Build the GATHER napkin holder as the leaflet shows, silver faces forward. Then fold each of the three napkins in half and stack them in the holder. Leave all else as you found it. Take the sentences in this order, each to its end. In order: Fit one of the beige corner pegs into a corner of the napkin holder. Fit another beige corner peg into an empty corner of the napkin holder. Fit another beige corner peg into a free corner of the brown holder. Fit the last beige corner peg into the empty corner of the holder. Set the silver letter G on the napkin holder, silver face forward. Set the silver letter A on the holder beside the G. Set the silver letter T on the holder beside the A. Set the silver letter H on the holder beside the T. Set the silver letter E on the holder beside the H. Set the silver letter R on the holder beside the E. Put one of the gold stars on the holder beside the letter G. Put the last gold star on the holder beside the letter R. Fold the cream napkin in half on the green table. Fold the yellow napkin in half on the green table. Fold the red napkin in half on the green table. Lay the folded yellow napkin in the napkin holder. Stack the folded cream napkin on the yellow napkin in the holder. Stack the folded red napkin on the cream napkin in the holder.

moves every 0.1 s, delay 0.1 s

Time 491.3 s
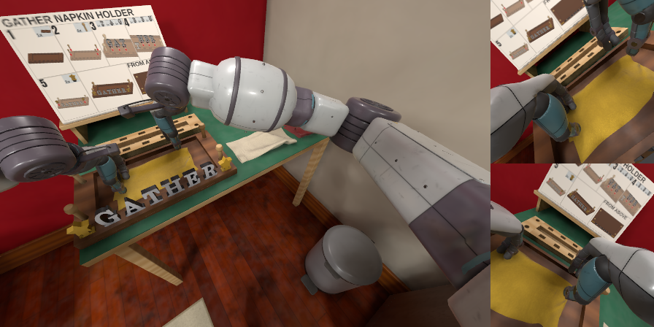C548 R443591357500600500443500582034t521530653i530585654m506585655e570564336 L407607325502600494542494409033t521469653i530416655m505415654e336546220

L497501504
L497501503
L497501503i500498500
L497501503
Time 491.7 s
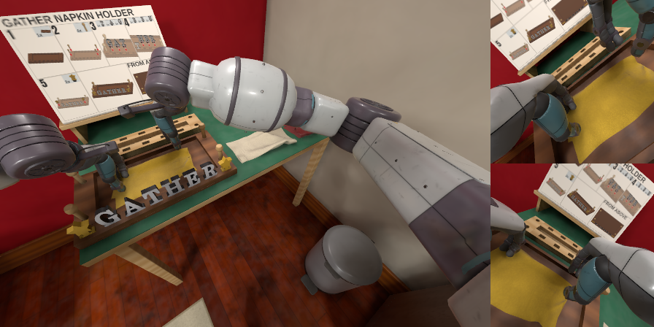C549 R443591357500600500443500582034t521530653i530585654m506585655e570564336 L406607327502600494542494410033t521469653i530416654m505415654e336546221

hold
Lm501499501
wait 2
L500499500i500498500
L500496500500501499500
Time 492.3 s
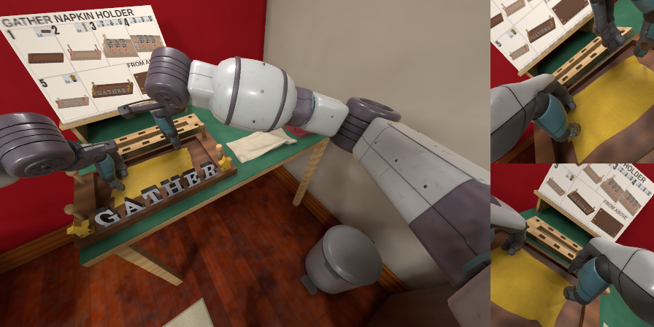C548 R443591357500600500443500582034t521530653i530585654m506585655e570564336 L405607327502600494542494410034t521469653i530415654m506415654e336546221

L500493500501502499500i500500501m499499500
L500491499502504500500i500501500
L502491497503508501500
L503491494503511501500i500501500
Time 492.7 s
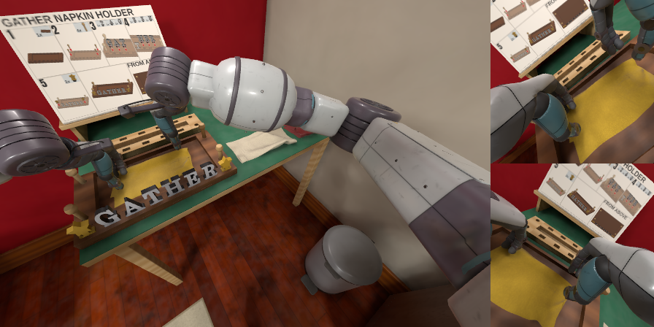C549 R443591357500600500443500582034t521530653i530585654m506585655e570564336 L405604327502600495539495408035t521469653i530414655m506414655e336545219

L505494491504513500500m500501500
L507497489505514500500
L508499487506514500500
L508499487505514500500
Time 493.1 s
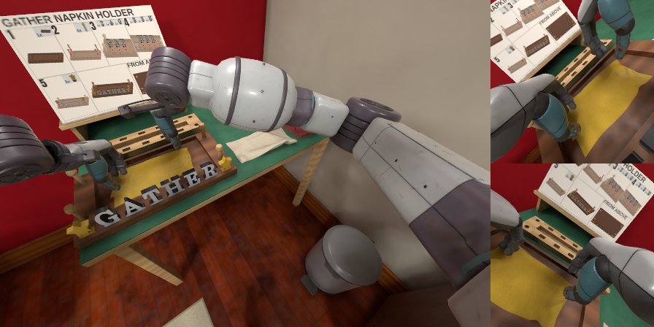C549 R443591357500600500443500582034t521530653i530585654m506585655e570564336 L407602324501600501522500403034t521469653i530415655m505415655e334544212

L508500487505514500500
L508502487505514501500
L506506489505513500500
L504508493504512500500
